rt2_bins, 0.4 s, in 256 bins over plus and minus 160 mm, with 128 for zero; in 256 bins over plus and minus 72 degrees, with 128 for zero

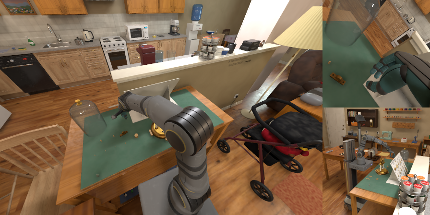R 506 171 177, 0 0 -100, 96 27 0, 15, tips 13 26 104, 20 54 105, 5 54 105. Base. Camera 17 129 660, 68 -27 -68, -37 -93 0

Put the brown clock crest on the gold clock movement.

0 132 145 67 127 129 133 191 128 128 128 128 128 127 128 128 128 128 128 128
